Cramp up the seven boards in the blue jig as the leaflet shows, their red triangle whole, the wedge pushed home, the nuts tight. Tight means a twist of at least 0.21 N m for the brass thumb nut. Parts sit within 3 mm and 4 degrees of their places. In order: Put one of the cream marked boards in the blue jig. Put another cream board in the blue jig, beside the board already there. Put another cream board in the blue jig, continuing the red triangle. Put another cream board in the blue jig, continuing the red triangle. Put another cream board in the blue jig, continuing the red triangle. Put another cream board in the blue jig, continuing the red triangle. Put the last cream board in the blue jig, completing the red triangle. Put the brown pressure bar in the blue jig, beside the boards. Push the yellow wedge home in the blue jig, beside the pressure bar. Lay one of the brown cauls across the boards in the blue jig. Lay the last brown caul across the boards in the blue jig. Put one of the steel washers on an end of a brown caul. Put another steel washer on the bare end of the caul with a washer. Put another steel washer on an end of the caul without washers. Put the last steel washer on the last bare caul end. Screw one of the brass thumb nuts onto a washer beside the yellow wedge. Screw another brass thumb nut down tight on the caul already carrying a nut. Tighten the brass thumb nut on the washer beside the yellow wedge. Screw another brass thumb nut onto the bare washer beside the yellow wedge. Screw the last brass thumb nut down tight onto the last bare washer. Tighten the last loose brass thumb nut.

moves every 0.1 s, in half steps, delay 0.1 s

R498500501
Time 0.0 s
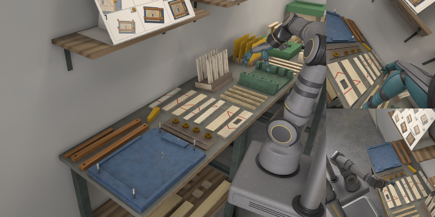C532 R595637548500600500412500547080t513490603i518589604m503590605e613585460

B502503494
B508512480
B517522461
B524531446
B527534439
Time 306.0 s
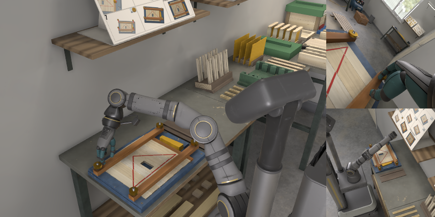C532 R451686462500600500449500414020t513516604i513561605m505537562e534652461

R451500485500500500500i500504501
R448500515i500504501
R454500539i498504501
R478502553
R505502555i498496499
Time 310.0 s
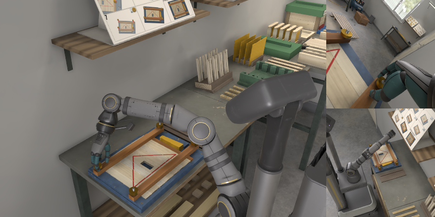C532 R445686457500600500450500414023t513515604i514564606m505537563e530654460

R498500504i499499500
Ri499498500
hold
R495500510i500497499
R484498528
R485500544i500496499
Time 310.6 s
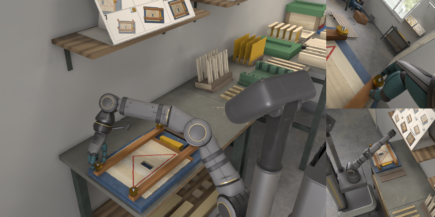C532 R443687458500600500449500414024t513515604i512566605m505537563e528655460

R499500552i500495500
R523500547
R544498527i501495500
R554498500i501496500
R553498475i502496500
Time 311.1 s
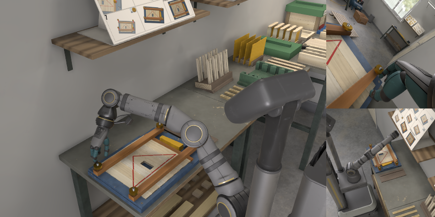C532 R445687466500600500449500414022t513515604i512563605m505537562e526658462

R534500456
R508502446i501502500
R480500456i500503500
R459500474i499504500
R449498500i499503500
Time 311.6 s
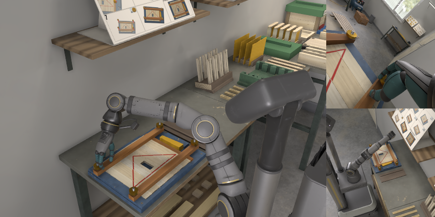C532 R449687458500600500449500414021t513515604i514560605m505537563e534651460

R448500526i499505501
R463502548i498502500
R492502556
R509502553i499495500
R514498543i500495500
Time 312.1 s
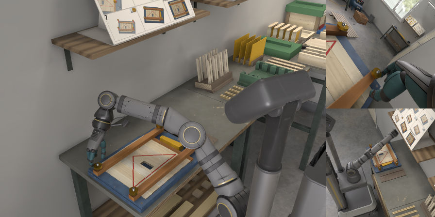C532 R442687464500600500449500414025t513515604i511568605m505537563e524659461

R500498519i501494500
R477498486i501497500
R474498453i501500500
R494498431
R515498435
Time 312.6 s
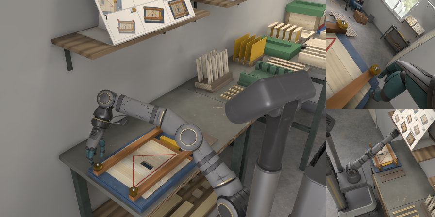C532 R440687463500600500449500414023t513515604i513563605m505537563e521661461

R521500457
hold
hold
hold
hold
R494498525
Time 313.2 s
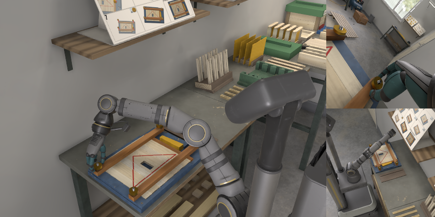C532 R443687456500600500449500414023t513515604i513564605m505537563e527654459

R490498546
R498500559
R513500557
R536500541i500496500
R551498519
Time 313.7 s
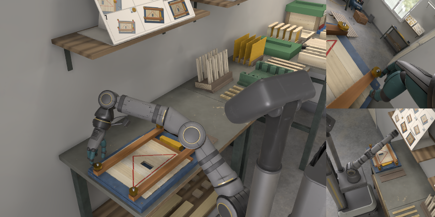C532 R442687464500600500449500414025t513515604i512567605m505537563e524658461

R556498488i501495500
R550498463i502496500
R537500450
R523502449i501502500
R498500457i500502500
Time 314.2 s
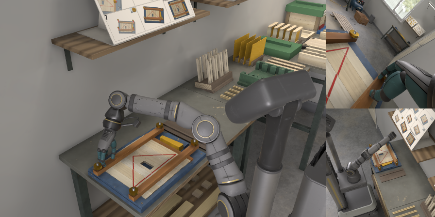C532 R452687461500600500449500414021t513515604i513561605m505537563e535651460

R473500463i500502500
R450498479i499502500
R441500496
R454500504
hold
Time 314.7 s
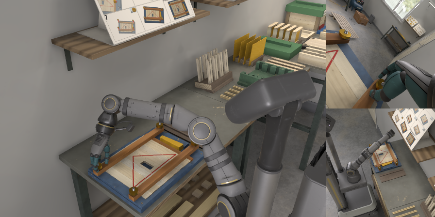C532 R445687455500600500449500414023t513515604i513563605m505537563e531652459

R490500503
hold
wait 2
R502498499500502500500t500505500i500495500
R503498498500504500500
R503498498501506502500i500495500
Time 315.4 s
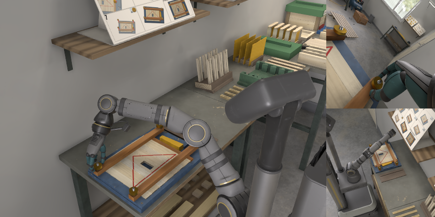C532 R443687456500600500449500414019t513517604i512561605m505537563e528654459

R502498499501506502500t500503500i500495500
R501500502500506500500t500503500i500495500
R501500502500510500500t500503500i501500500
R501500502500534500500t500505499i501493498
R501498502500560500500t501519494i503478492m500500498e556456476
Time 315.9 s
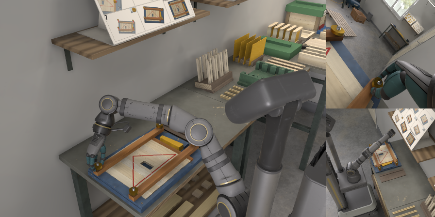C532 R443687456500600500444500417014t513521604i513558606m505537563e530652458

R501500502500582500500t504531487i506467484m500500497
R501498502498592501500t505534484i507465482
R501498502500594500500t505534484i507465481m500500497
R502498503500596500500
R502498503500596500500m500500497
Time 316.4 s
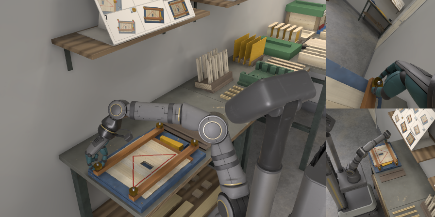C532 R443687455500600500412500453011t512523604i513556605m506537559e540643450

R502498503501596502500
R502498503501596502500
R503498501501596502500m500500498
R503498501501596502500
R503498501501596502500
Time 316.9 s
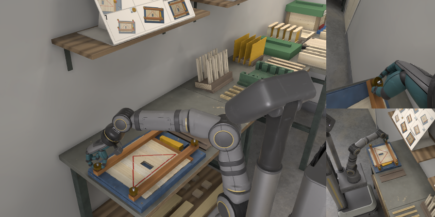C532 R443687456500600500401500516011t513523604i513556605m506537556e545637435

R504498502500596500500m500500498
R504498502500596500500
R503498501500596500500
R503498501501596502500
R503498501503596501500
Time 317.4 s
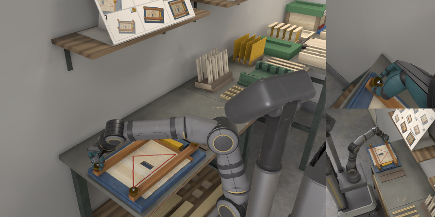C532 R443687456500600499431501572011t513523604i513556605m506537553e541637432

R503498501502596499500
R503498501502598499500
R503498501500598500500
R503498501502598499500
R503498501502590499500
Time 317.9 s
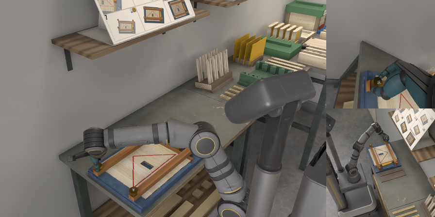C532 R443687456500600500490500599011t513523604i513556605m506537553e527643434

R503498501502566499500
hold
R504498500500514500500
hold
Rt505534483m500501499
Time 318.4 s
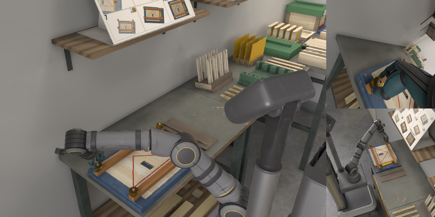C532 R443687456500600500532500595011t513523604i514556605m506537553e515651433

hold
R503498501500500500500
hold
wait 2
R503498501500496500500t503522492i503477491
R503498501500494500500t500504499i500496499
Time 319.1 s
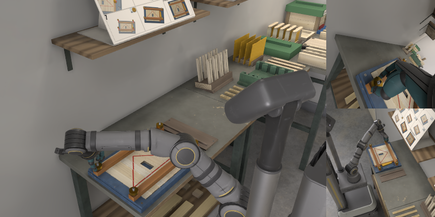C532 R443687456500600501533500595012t513523604i514556605m506538552e515652433

R503498501500492500500t500499500i500501500
R501498502498486501500t500499500i500501500
R501498502497448499500t500499500i500501500
R501498502499406498500t500498500i500502500
R503498501500372500500t499493500i499506500m500499503
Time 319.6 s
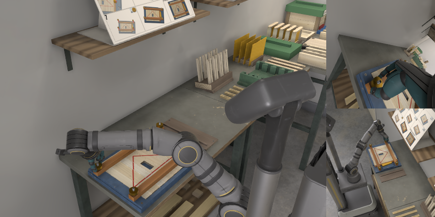C532 R443687456500600500525500597016t514520604i514559605m506538552e517650433

R503498501500356500500t499493500m500499506
R502500499500352500500t499496500i499503500m500499507
R502500499500350500500t499500500
R502498499501352502500m500500504
R502496503500354504500
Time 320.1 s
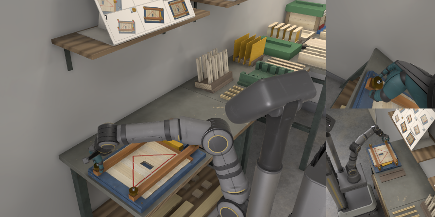C532 R443687455502600499429502571024t513514604i513564605m506536560e542637431

R499496505500354504500
R497496507500358504500
R496494505499392505500
hold
R498496501498474504500
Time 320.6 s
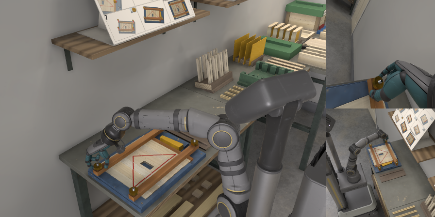C532 R443687456501600501400501493023t513515604i513564605m506537562e544637437

hold
hold
hold
Rt500505500i500495500
R501500502500504500500
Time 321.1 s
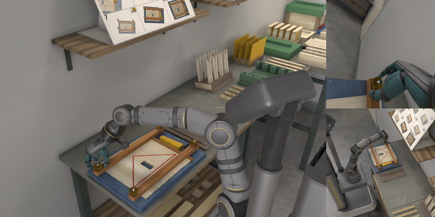C532 R443687456499600500402500481023t513515604i513564605m506537562e543638439

Ri500495500
R501500502500506500500t500504500i500495500
R501500502500506500500i500499500
R501500502500512500500t500501500
R501500502500534500500t501512497i502484496m500500499
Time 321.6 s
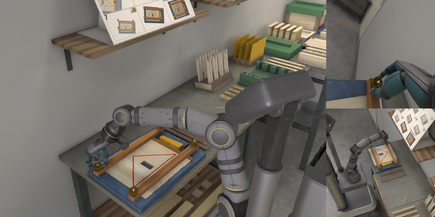C532 R443687456499600500401500485016t513520604i513560606m506537562e543638439

R501500502500560500500t503526491i505471489m500500497
R501498502500582500500t505535484i507463481
R503498501500592500500m500500497
R503498501500594500500t505535483i507464481m500500497
R503498501500596500500
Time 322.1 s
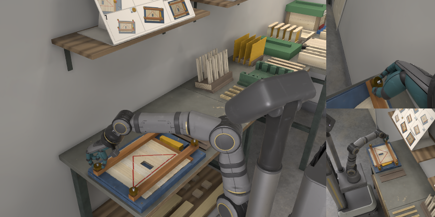C532 R443687456500600500404500528011t510523604i513557605m506537558e545636432

R501498502501596502500m500500497
R501498502501598502500t510533484
R502498503501598502500
R504498502500598500500t514533484m500501498
R504498502502596499500
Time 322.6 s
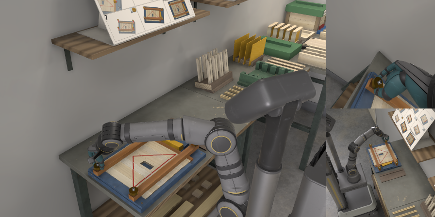C532 R443687455499600499441500581010t505524603i515556605m506537555e540637431

R503498501502596499500e421536517
R503498501502598499500t515534483
R503498501500594500500
R504498500500578500500t517534483
R504498500500560500500
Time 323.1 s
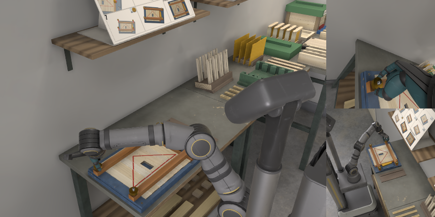C532 R443687456499600500506500600009t503524603i516555605m506538553e523646434

R503498498499544498500t520535482
R503498498499538498500
R503498498499534498500
R503498498499532498500t522535481i504467481
R503498498499524498500
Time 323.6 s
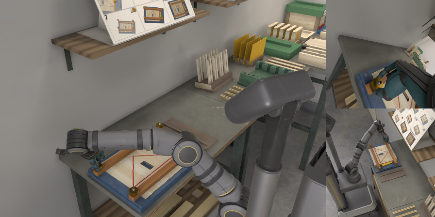C532 R443687456499600500530500596009t504524603i516555605m506538553e516650433

R503498501500494500500
R503498501
hold
Rt522536481i505467483
hold
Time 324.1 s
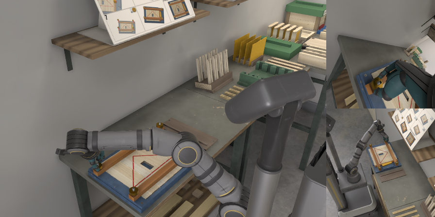C532 R443687456499600501528499596010t505523603i515555605m506538553e516650433

R500498500500500500500t514524492i502478491
R500498500500498500500t502504499i500496499
R501498502500494500500t499499500i499500500
R501500502500488500500t499498500i499501500
R503494501500486500500t501498500i500501500
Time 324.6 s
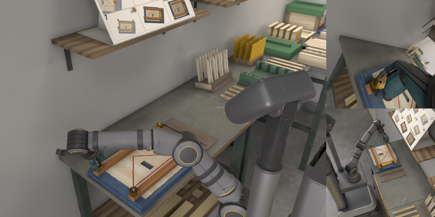C532 R443687456499600501526499597013t504521603i515557606m506538553e517650433

R503480501t501498500i500502500
R504460502498494501500t503492500i499507500m500499503
R506438506498496501500t505494500i498508499m500499506
R511432514500490500500t505496501i498505500m500499506
R525438530500476500500t504500501i498500500m499500505
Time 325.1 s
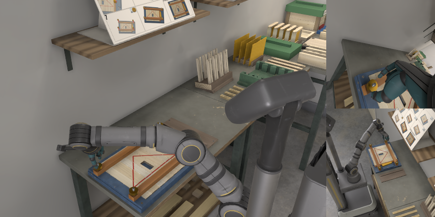C532 R443681456499600500519500598023t509514604i514565605m506537557e518649433

R538454545500462500500t503501501m499500503
R550472556500454500500m500500502
R554488559500450500500
R554496559500450500500m500500501
R552498555500450500500
